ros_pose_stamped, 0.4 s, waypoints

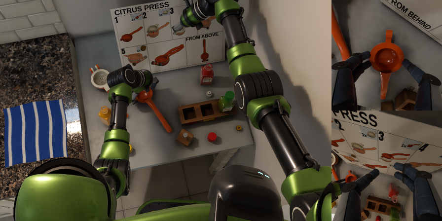R 761 34 244, 31 18 -93, 56 -83 2, 32, tips 0 -25 145, 12 24 147, -12 24 147. L 577 182 35, 0 0 -100, 61 -79 0, 68, tips 0 43 145, 12 -42 147, -12 -41 147. Base. Camera 50 69 1347, 33 2 -94, 5 -100 0
right_pose: {position: {x: 0.7611, y: 0.0338, z: 0.2439}, orientation: {x: -0.939, y: -0.290, z: -0.177, w: 0.043}}
right_gripper: {position: 0.0320}
right_thumb: {thumb_x: 0.0000, thumb_y: -0.0251, thumb_z: 0.1454}
right_index: {index_x: 0.0115, index_y: 0.0239, index_z: 0.1468}
right_middle: {middle_x: -0.0115, middle_y: 0.0239, middle_z: 0.1468}
left_pose: {position: {x: 0.5766, y: 0.1822, z: 0.0351}, orientation: {x: 0.946, y: 0.324, z: 0.002, w: 0.001}}
left_gripper: {position: 0.0678}
left_thumb: {thumb_x: 0.0000, thumb_y: 0.0431, thumb_z: 0.1454}
left_index: {index_x: 0.0115, index_y: -0.0425, index_z: 0.1468}
left_middle: {middle_x: -0.0115, middle_y: -0.0412, middle_z: 0.1468}
base: {forward: 0.0000, left: 0.0000, turn_left: 0.000}

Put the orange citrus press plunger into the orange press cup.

right_pose: {position: {x: 0.7613, y: 0.0339, z: 0.2439}, orientation: {x: -0.939, y: -0.290, z: -0.177, w: 0.043}}
right_gripper: {position: 0.0316}
right_thumb: {thumb_x: 0.0000, thumb_y: -0.0250, thumb_z: 0.1450}
right_index: {index_x: 0.0115, index_y: 0.0238, index_z: 0.1461}
right_middle: {middle_x: -0.0115, middle_y: 0.0238, middle_z: 0.1461}
left_pose: {position: {x: 0.5768, y: 0.1817, z: 0.0385}, orientation: {x: 0.946, y: 0.324, z: 0.002, w: 0.001}}
left_gripper: {position: 0.0519}
left_thumb: {thumb_x: 0.0000, thumb_y: 0.0171, thumb_z: 0.1404}
left_index: {index_x: 0.0115, index_y: -0.0195, index_z: 0.1427}
left_middle: {middle_x: -0.0115, middle_y: -0.0212, middle_z: 0.1438}
base: {forward: 0.0002, left: 0.0000, turn_left: 0.000}
